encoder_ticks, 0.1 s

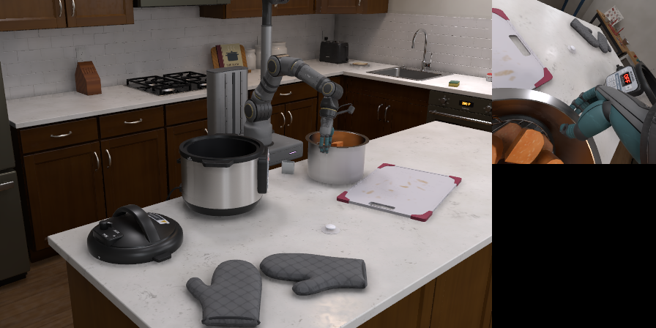R joints 6 27 2 80 -26 64 73, 552 -91 148, -7 20 -98, 36 -91 -21, 24, tips 13 21 104, 18 58 105, 4 58 105. Torso joints 587. Base. Camera 1816 -1592 753, -71 62 -33, 65 76 0
2116,2358,2069,2955,1755,2772,2884,24,13,21,104,18,58,105,4,58,105,587,0,0,2048

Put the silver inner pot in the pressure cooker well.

2104,2360,2062,2970,1735,2759,2904,24,13,20,105,18,58,105,3,58,105,587,0,0,2048
